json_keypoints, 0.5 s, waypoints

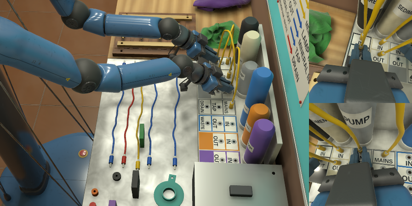R 712 70 68, 74 20 -64, 27 -96 0, 12. L 669 210 69, 76 6 -64, 8 -100 0, 11. Base. Camera 528 -812 1111, -5 61 -79, 100 6 -2
{"right": {"points": [623.0, 45.8, 145.2, 707.6, 85.4, 68.2, 716.1, 54.6, 68.3]}, "left": {"points": [577.3, 202.6, 145.8, 670.3, 194.4, 68.8, 667.7, 225.7, 68.7]}, "base": [0.0, 0.0, 0.000]}

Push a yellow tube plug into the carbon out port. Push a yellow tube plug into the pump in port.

{"right": {"points": [623.7, 45.7, 137.2, 708.7, 79.2, 58.7, 714.0, 59.8, 58.8]}, "left": {"points": [577.9, 203.0, 137.9, 668.9, 200.5, 59.0, 667.3, 220.5, 59.1]}, "base": [0.1, 0.0, 0.000]}
